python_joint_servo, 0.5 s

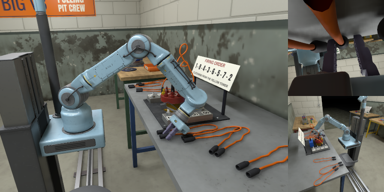R joints 22 51 -6 89 -44 96 -49, 447 -250 865, -70 -2 -72, 3 -100 0, 27. Torso joints 491. Base. Camera 196 -946 1297, 21 92 -33, 97 -23 -3
arm.servo_j([0.378, 0.893, -0.098, 1.559, -0.774, 1.673, -0.857])
arm.gripper.move(0.027)
torso.move(0.491)
base.move(0.000, 0.000, 0.000)

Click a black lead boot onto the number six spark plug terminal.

arm.servo_j([0.379, 0.893, -0.099, 1.555, -0.775, 1.675, -0.859])
arm.gripper.move(0.000)
